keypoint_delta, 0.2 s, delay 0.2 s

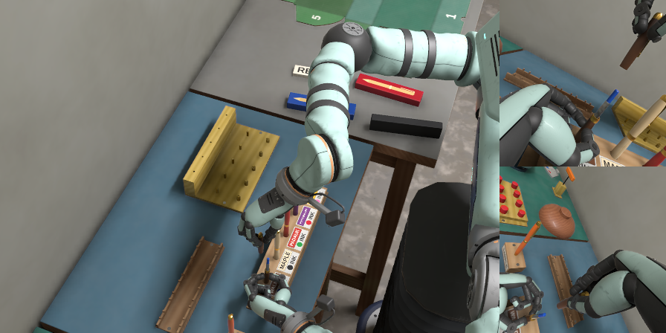R 18 957 601, 0 100 0, -98 0 -22, 1, tips 13 33 105, 18 46 105, 3 48 105. L 26 1084 606, 0 23 97, 100 -2 0, 0, tips 15 -29 90, 15 -47 91, 6 -38 54. Base. Camera 1999, 0 78 62, 100 0 0

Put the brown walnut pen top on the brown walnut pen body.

R510506497495499497504499500t501506498i500497499m500497498 L500500500495500501504500501t500497499i501504498m500500500 B500500500
